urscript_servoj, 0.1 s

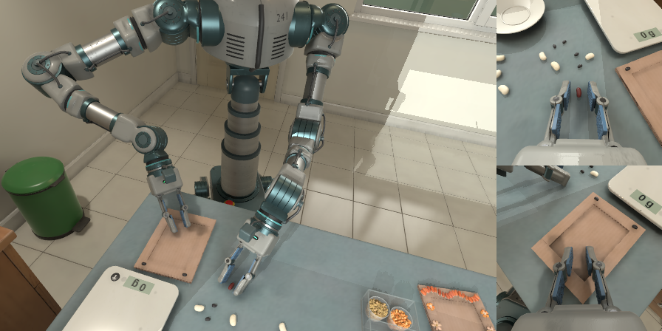R joints 45 69 -70 127 -156 45 54, 471 -245 22, 65 26 -71, 37 -93 0, 22. L joints 40 -13 -26 68 21 -58 159, 637 -136 19, 50 -56 -66, -75 -67 0, 30. Torso joints 291. Base. Camera 941 -207 624, -73 19 -66, 18 98 8
servoj([0.7777, 1.2117, -1.2259, 2.2154, -2.7292, 0.7924, 0.9474]) # right
rq_move(196) # right
servoj([0.7009, -0.2272, -0.4547, 1.1881, 0.3716, -1.0160, 2.7735]) # left
rq_move(176) # left
set_torso([0.291])
set_base([0.000, 0.000, 0.0000])

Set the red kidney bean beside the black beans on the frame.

servoj([0.7782, 1.2086, -1.2283, 2.2095, -2.7251, 0.7913, 0.9437]) # right
servoj([0.7041, -0.2284, -0.4539, 1.1812, 0.3706, -1.0128, 2.7720]) # left
set_base([0.000, 0.000, -0.0001])
